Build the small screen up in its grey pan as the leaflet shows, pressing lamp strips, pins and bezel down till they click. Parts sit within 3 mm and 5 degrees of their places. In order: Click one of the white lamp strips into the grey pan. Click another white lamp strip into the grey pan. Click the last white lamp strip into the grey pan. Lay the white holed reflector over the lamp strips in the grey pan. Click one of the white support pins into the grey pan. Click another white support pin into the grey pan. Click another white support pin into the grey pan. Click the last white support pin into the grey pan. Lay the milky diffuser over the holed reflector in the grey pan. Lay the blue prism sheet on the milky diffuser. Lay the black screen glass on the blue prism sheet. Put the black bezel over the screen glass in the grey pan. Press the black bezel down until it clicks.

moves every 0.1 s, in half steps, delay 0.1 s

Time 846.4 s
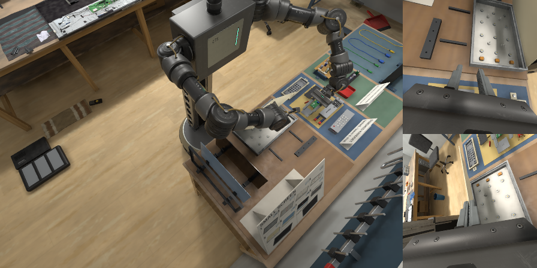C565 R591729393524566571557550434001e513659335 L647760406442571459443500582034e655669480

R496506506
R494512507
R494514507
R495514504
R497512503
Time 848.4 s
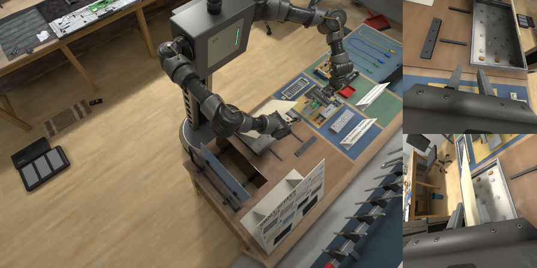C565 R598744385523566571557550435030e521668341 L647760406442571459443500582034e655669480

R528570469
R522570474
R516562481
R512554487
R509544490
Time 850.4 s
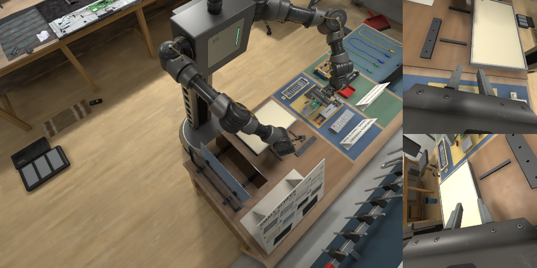C565 R605755369529569566551548428034e528677349 L648760406442570459443500582034e655669480

R435442442487534501500
R436442444487534501505
R438444443487536501500
R439446445487536501503e399454455
R436446444487536501500e402452466
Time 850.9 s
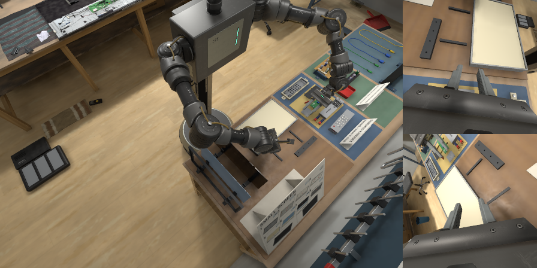C565 R587738352549576542521537409042e493661325 L647760406442570459443500582034e655669480

R434446443487534501500e405456474
R433446441487534499500e406456480
R435446442487534499504
R435450442487536501500
R435456440487536501500
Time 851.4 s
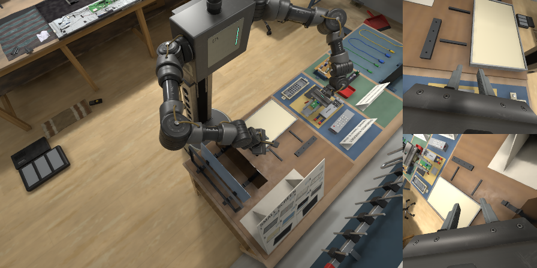C565 R569724337559579515490525404046e469650321 L647760406442571459443500582034e655669479

R435462440486536502500
R435468440486536502503
R433476441487536501500
R432484439487536501500e445482507
R430494440487536501500e449488508
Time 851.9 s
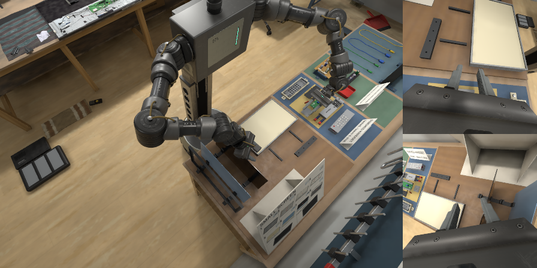C565 R553717323559580489462515409049e455646321 L647760406442570459443500582034e655669479

R431500442486536502500e455496507
R430508440486536502500e457504507
R430514440486536502500e465508505
R432516444487534501500e465510505
R436514448487532501500e472510505
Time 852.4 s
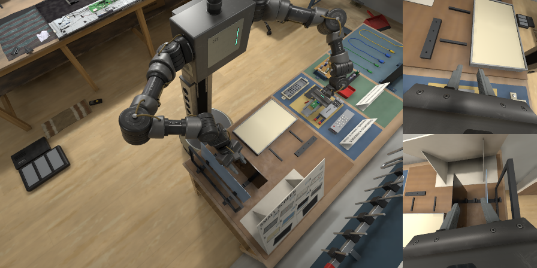C565 R535718307550577461435504425049e443645323 L647760406442571459443500582034e655669480

R452510461491524499500e482508503
R470506475494516500500
R487504488496508502500
hold
R500500500
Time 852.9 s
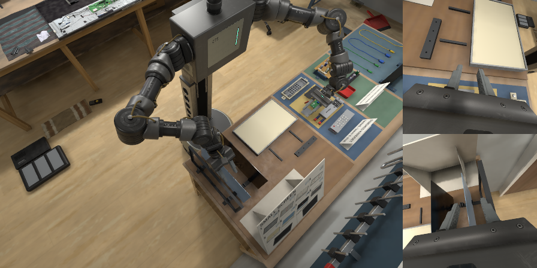C565 R526720300543574449423500436049e438647324 L647760406442571459443500582034e655669480

hold
hold
R495504509500500500496
R492512518503500501500
R487522531503500503494
R484528539503500503494
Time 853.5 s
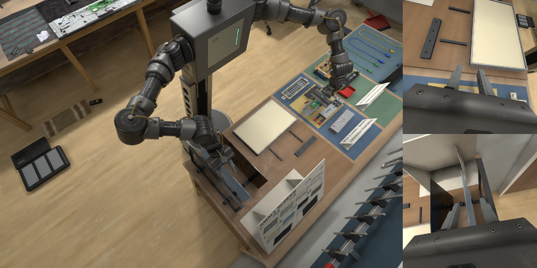C565 R525721302543575449423500436045e438647324 L647760406442571459443500582034e655669480

R483532537
R486532529503500501494
R489530520
R492526512500500500494
R496516506500500500500
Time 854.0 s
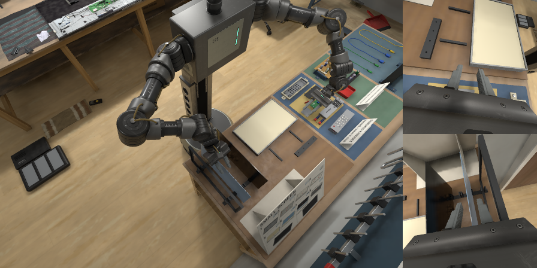C565 R521730310541577451423500436027e438652323 L647760406442571459443500582034e655669480

R499506503
hold
R500500500500500500494
hold
R500500500500500500494
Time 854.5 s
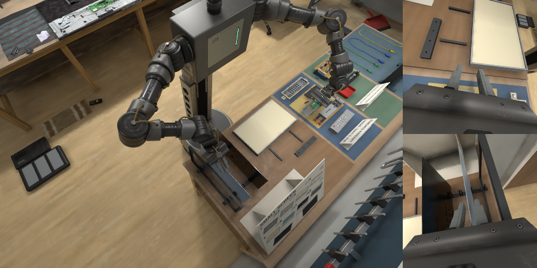C565 R521731311541577451423500436021e438653323 L647760406442571459443500582034e655669480

hold
R500498500500500500494
hold
R500500500500500500497
hold
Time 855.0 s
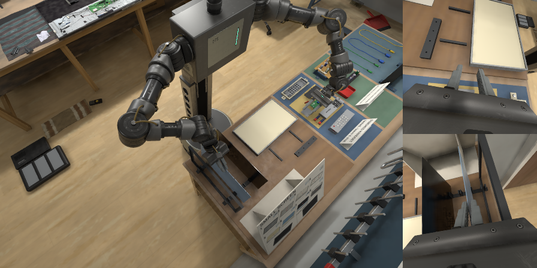C565 R521731310541577451423500436002e438653323 L647760406442571459443500582034e655669480

R500500500500500500497
hold
hold
R500484500
R500464500e503472501
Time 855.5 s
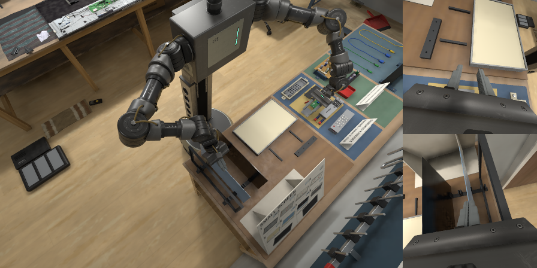C565 R521731310541577451423500436000e438652323 L647760406442571459443500582034e655669480

R502436499e504450505
R503414497
R503400497
R503398497
R503398497
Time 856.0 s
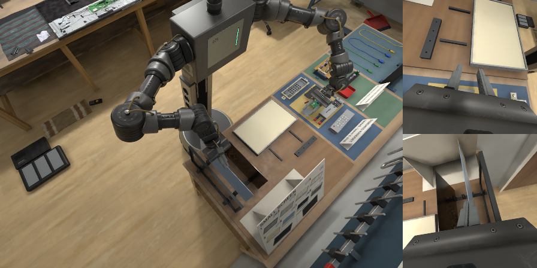C565 R521714310541577451423500436000e437641325 L647760406442571459443500582034e655669480

R503398497e497438519
R503398497e496440521
R506402498e496446521
R511414506502496499500
R519424514502492499500e499452520
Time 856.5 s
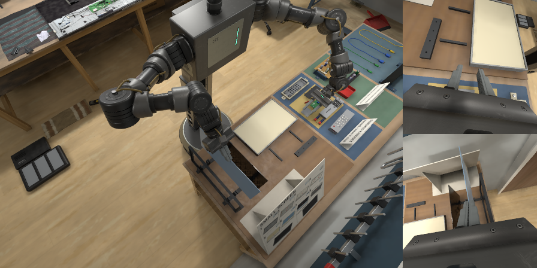C565 R522688309541577451423500436000e435626330 L647760406442571459443500582034e655669480

R528446525504484500500e503456518
R537466539508478499500e509470511
R547486552511472500500
R555498562513468499500
R557508565513464499500
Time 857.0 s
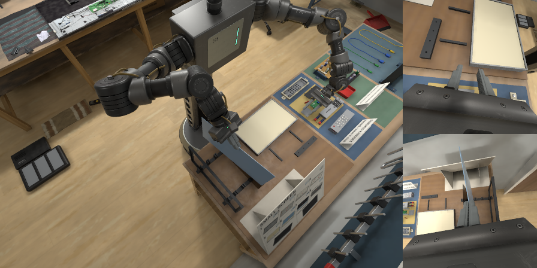C565 R530675317548579463434505425000e437617333 L647760406442571459443500582034e655669480

R557510565512464497500
R558508567514464497500
R557510570514464498500
R557514570514464498500
R556518568513466499500
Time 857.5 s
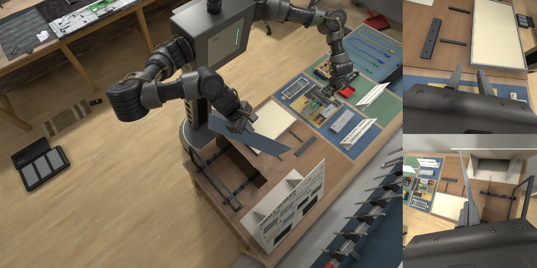C565 R546678335557582490462515409000e446620330 L647760406442571459443500582034e655669480

R555526566513466499500
R553532567514464498500
R552540565514464497500e555528486
R551546566512466497500
R551554566513466499500
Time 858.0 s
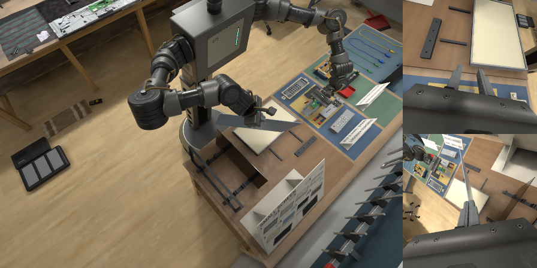C565 R562686354556580521495528404000e463626326 L647760406442571459443500582034e655669480

R551560568514466498500
R551568566514466498500
R548572565513466499500
R548574565513466499500
R548576565513466499500e586554510
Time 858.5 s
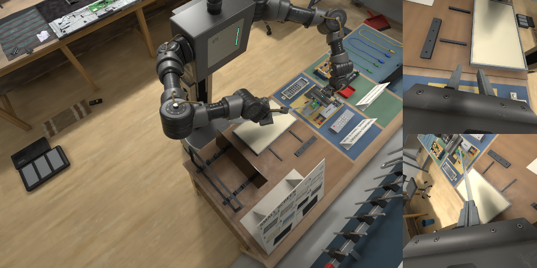C565 R574701369547576544522538410000e480637324 L647760406442571459443500582034e655669480

R547574563513466499500e590554519
R547574563513466499500e590556524
R545572562513468499500e588560531
R542566556512470497500e583552535
R530550542508478499500
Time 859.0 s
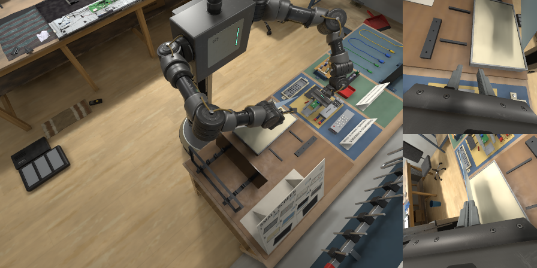C565 R587723388529569566550548428000e508655332 L647760406442571459443500582034e655669480

R519530527506486498500
R507514512
hold
hold
hold
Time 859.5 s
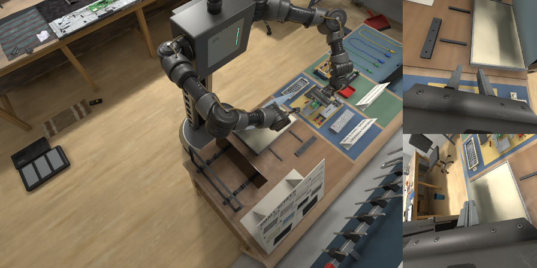C565 R591729393524566571557550435000e513658335 L647760406442571459443500582034e655669480

hold
R499502503501500502500
R496504506
R495508509
R495510509
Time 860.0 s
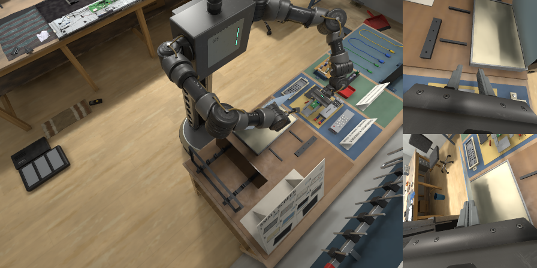C565 R591729393523566571557550435000e513659335 L647760406442571459443500582034e655669480

R496512506
R497512503
R498508501
R496504502500500500530
R497502503
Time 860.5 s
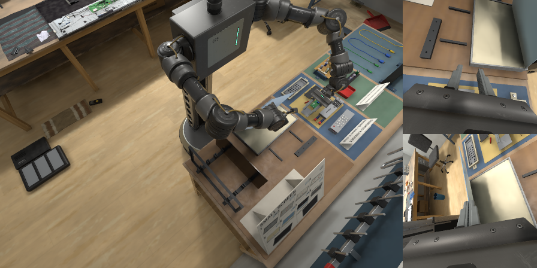C565 R590732394523566571557550435000e513661335 L647760406442571459443500582034e655669480

hold
R498502501
hold
hold
R502500499
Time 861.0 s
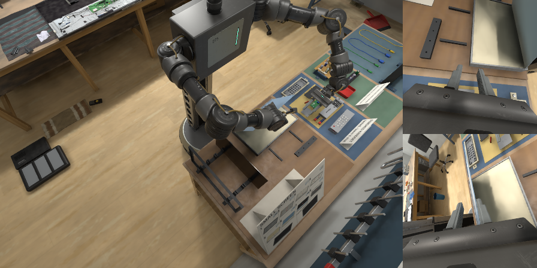C565 R590733395523566571557550435030e513661335 L647760406442571459443500582034e655669480

R505504496
R510512487
R522524476
R531536466
R535552460
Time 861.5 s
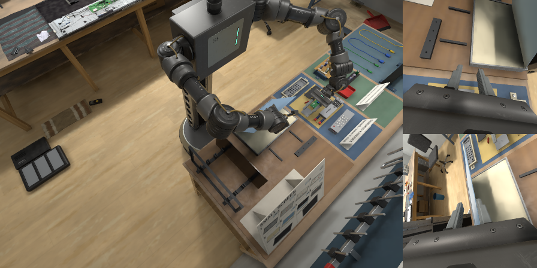C565 R592735392523566571557550435030e515662336 L647760406442571459443500582034e655669480

R535562460
R532570463
R528570467
R522570474
R516562481
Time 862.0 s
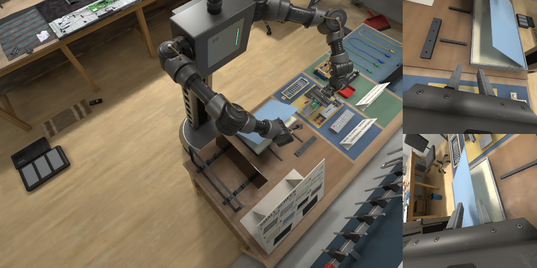C565 R602753381523566572557551435030e527676347 L647760406442571459443500582034e655669480

R512556487
R510546492
R508534493
R507522491
R508512488
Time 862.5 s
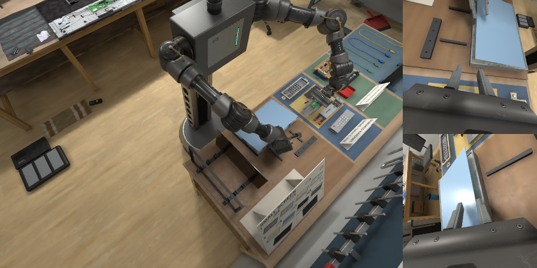C565 R604765378523566571557550435030e532685355 L647760406442571459443500582034e655669480

R510504487
R510500487
R509500490
hold
hold
